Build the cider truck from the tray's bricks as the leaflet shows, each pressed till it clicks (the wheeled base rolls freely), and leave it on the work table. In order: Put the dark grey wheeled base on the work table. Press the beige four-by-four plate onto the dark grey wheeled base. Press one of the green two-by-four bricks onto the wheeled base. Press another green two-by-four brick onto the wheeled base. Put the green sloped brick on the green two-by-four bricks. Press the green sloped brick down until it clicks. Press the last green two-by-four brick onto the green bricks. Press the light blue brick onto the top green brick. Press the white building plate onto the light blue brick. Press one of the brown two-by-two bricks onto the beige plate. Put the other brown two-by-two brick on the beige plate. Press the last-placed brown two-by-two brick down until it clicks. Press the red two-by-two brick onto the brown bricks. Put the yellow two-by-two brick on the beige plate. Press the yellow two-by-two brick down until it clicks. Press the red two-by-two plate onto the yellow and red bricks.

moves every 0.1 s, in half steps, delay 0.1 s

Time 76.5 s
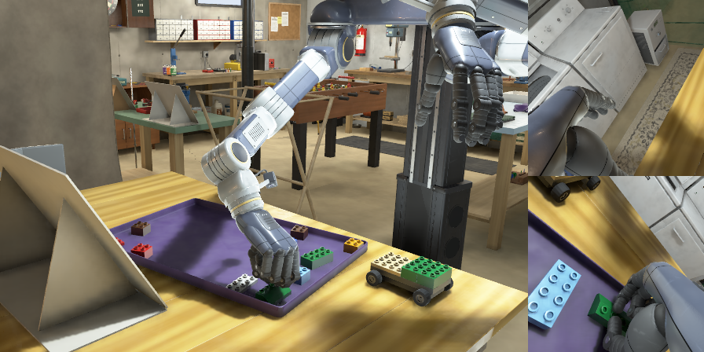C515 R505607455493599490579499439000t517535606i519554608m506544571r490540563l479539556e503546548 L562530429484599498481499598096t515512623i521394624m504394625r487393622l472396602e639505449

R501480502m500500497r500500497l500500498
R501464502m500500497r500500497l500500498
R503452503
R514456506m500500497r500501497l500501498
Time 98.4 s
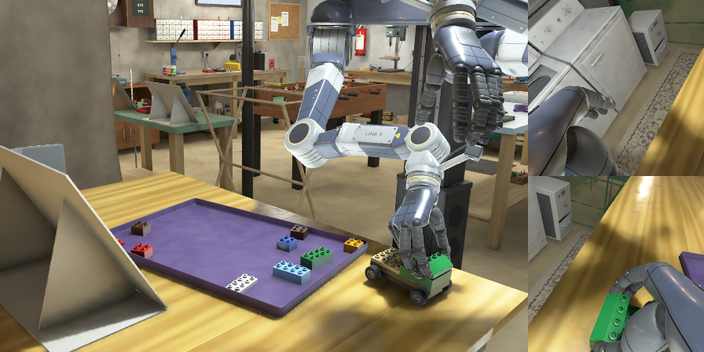C515 R575596458530588464425499434057t515509624i524582626m506582625r490543556l478542551e526566552 L562530429484599498481499598096t515512623i521394624m504394625r487393622l472396602e639505448

R499502504492500494500
R501502504497500497500
R501502502
hold
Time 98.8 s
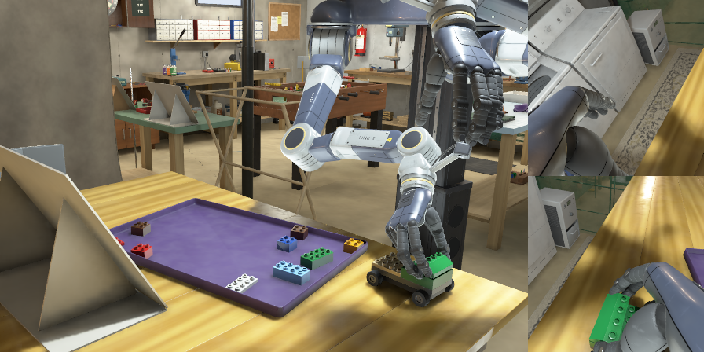C515 R575596458534585460425499434057t515509624i524582626m506582625r490543556l478542551e526568554 L562530429484599498481499598096t515512623i521394624m504394625r487393622l472396602e639505448

hold
hold
hold
R499502503
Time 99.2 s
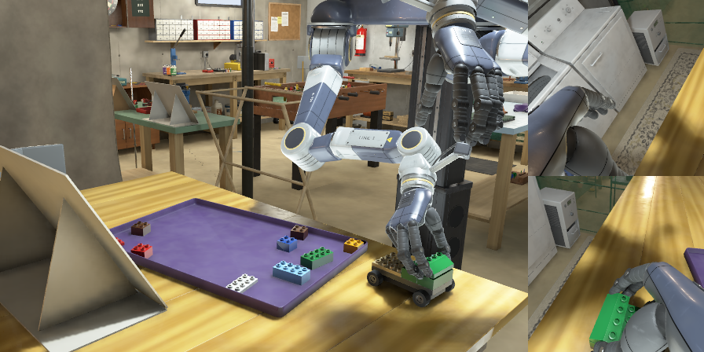C515 R575596458534585460425499434057t515509624i524582626m506582625r490543556l478542551e526568554 L562530429484599498481499598096t515512623i521394624m504394625r487393622l472396602e639505448

R499504503
hold
hold
hold
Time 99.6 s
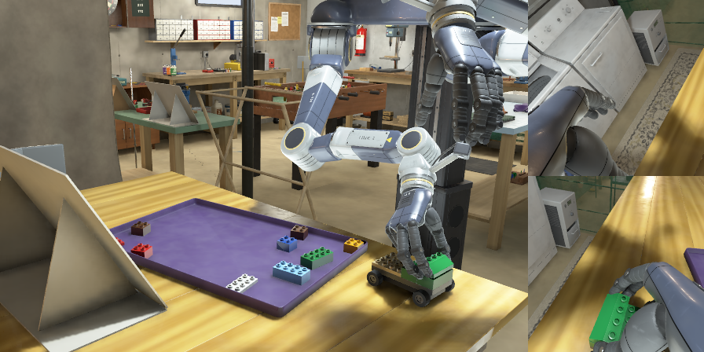C515 R575596458534585460425499434058t516509624i524582626m506582625r490543556l478542551e525568554 L562530429484599498481499598096t515512623i521394624m504394625r487393622l472396602e639505448

hold
R499506503497500497500
R499510503494500495500
R499516503
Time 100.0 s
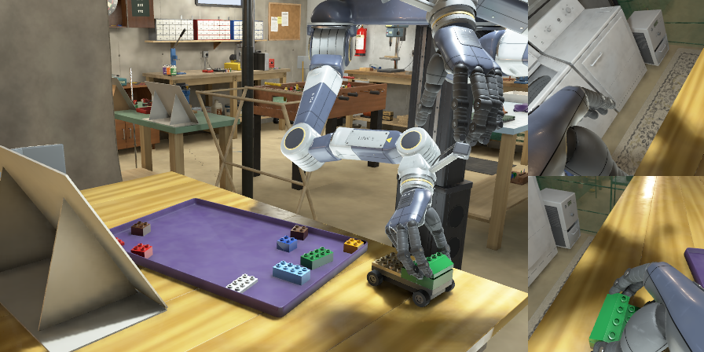C515 R575596458536584458425499434058t516509624i524581626m506581625r490543556l478542551e525569555 L562530429484599498481499598096t515512623i521394624m504394625r487393622l472396602e639505448

R497524503
R497530503t501534493i497484497
R499534503e498500501
R499536503e497498499
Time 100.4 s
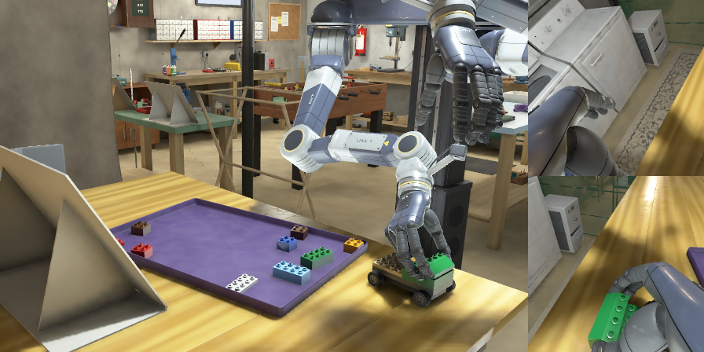C515 R575597458536582456425498434057t518509624i525581625m506581624r490543556l478542551e525569556 L562530429484599497481499598096t515512623i521394624m504394625r487393622l472396602e639505448

hold
hold
R497522505
R497510505
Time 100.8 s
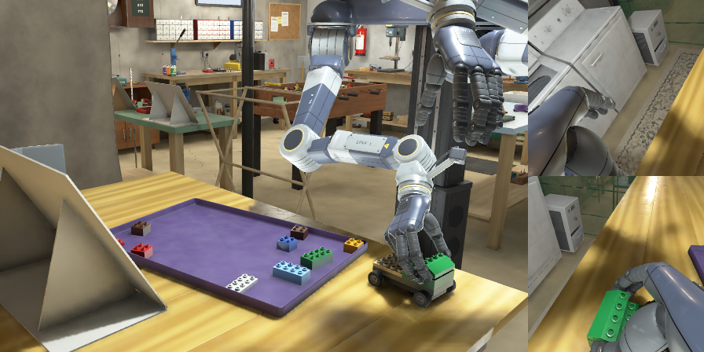C515 R575598457536582456425498434057t519508624i524581625m506581624r490543556l478542551e525569556 L562530429484599498481499598096t515512623i521394624m504394625r487393622l472396602e639505448

R499498504
R501498502
R501500502
hold
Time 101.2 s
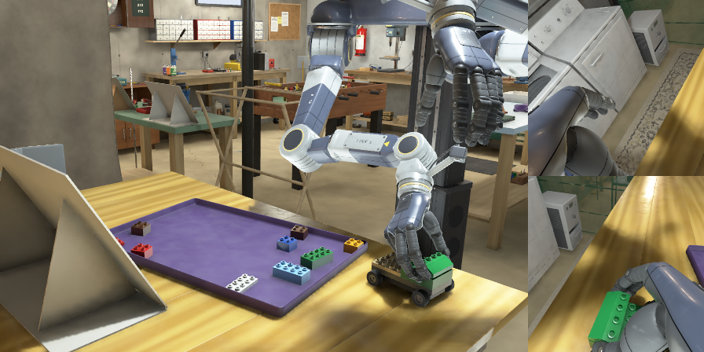C515 R575598458536583458425499434057t517508624i523581625m506581625r490543556l478542551e525569556 L562530428484599498481499598096t515512623i521394624m504394625r487393622l472396602e639505448

hold
hold
Rt502534494
hold
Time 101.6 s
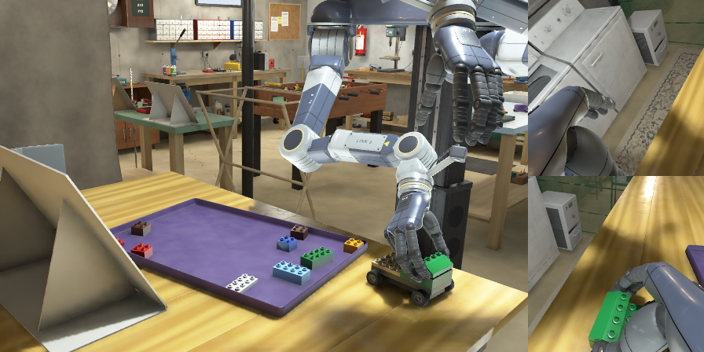C515 R575598458536583458425499434057t517509624i523581625m506581625r490543556l478542551e525569556 L562530429484599498481499598096t515512623i521394624m504394625r487393622l472396602e639505448

Rt501523497i500490499m500490498
Rt500505500i500498500m500498500
Rt500499500i500501500m500501500
Rt500498500i500502500m500502500
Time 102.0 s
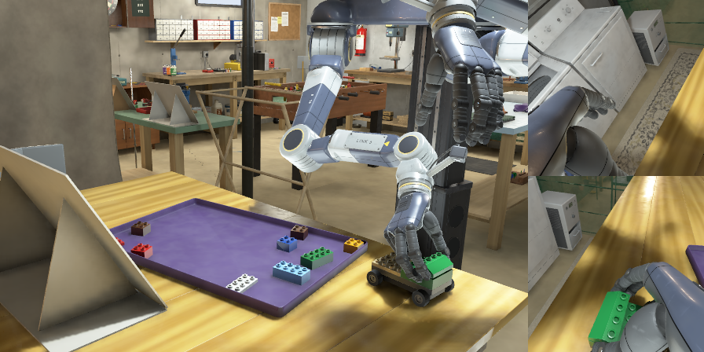C515 R575598458536583458425499434060t517507624i523582625m506582625r490543556l478542551e525569556 L562530429484599498481499598096t515512623i521394624m504394625r487393622l472396602e639505448

Rt500497500i500503500m500503500
Rt500496500i500505500m500505500r500499501l500500501
Rt499495500i500507500m500507500r500498504l500498503
Rt499498500r500499503l501497504
